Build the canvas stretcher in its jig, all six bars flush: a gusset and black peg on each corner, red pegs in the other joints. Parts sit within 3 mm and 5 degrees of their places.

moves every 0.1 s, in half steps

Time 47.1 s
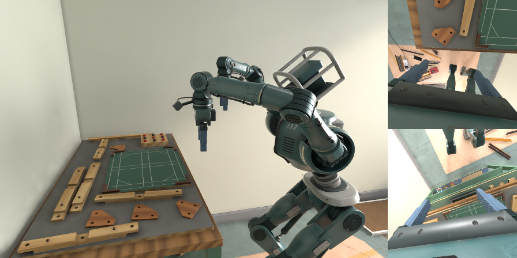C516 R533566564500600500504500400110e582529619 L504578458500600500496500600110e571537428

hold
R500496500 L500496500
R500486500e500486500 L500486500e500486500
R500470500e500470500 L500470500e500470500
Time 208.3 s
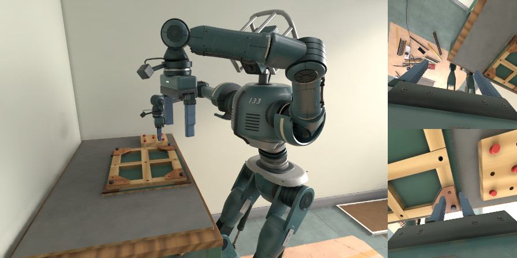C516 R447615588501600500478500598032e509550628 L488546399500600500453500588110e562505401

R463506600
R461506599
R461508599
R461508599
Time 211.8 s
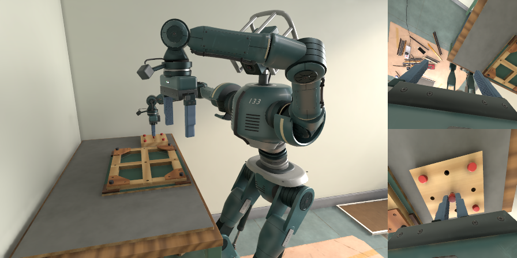C516 R433620626500600501478499598016e507551628 L488547399500600500453500588110e562506401

R499466488
R496464473
R495470453
R492480431
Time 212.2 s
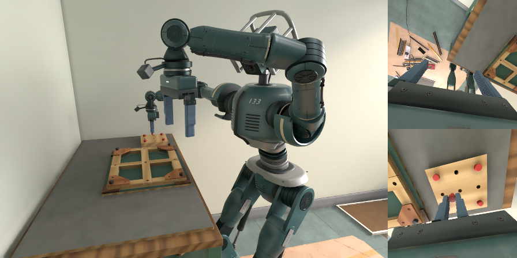C516 R432613618500600501478499598016e507551628 L488547399500600500453500588110e562506401

R488488416
R488494407
R489498405
R488504404
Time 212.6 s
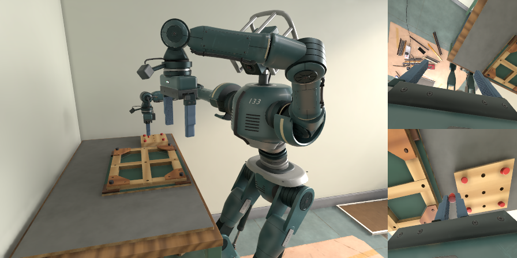C516 R430612601501600501478499598016e501553625 L488547399500600500453500588110e562506401

R488510404
R490514412
R493514429
R493510452
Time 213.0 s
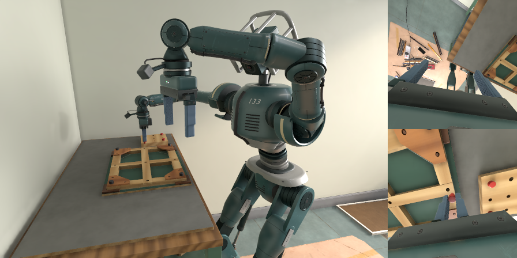C516 R428615581501600501478499598016e492557620 L488547399500600500453500588110e562506401

R495506475
R498502490
hold
hold
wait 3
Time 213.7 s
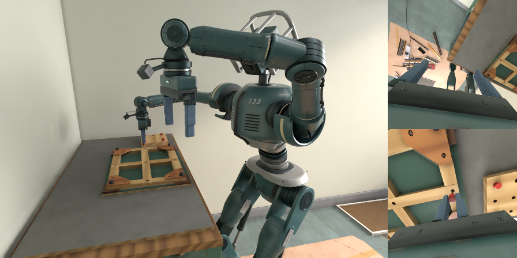C516 R427616578501600501478499598016e490557619 L488547399500600500453500588110e562506401

R499514502
R501526503
R502526501
R500518500
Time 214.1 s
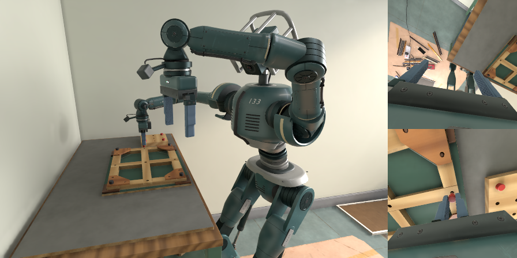C516 R427619579501600501478499598016e490558619 L488547399500600500453500588110e562506401

R500514500
R500514500
hold
hold
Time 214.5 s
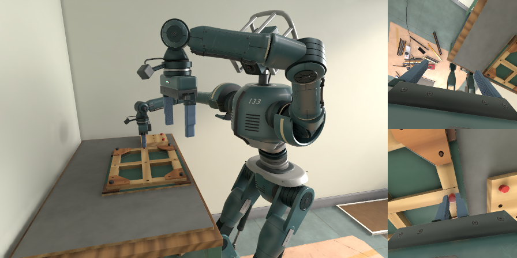C516 R427622579501600501478499598016e490558618 L488547399500600500453500588110e562506401

R500500500
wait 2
R501500498
R501502498
R501506498
R500510500
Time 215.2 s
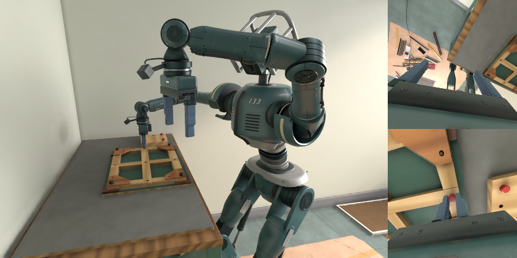C516 R427623579501600501478499598016e490558618 L488547399500600500453500588110e562506401

R500514500
R500514500
R500508500
hold
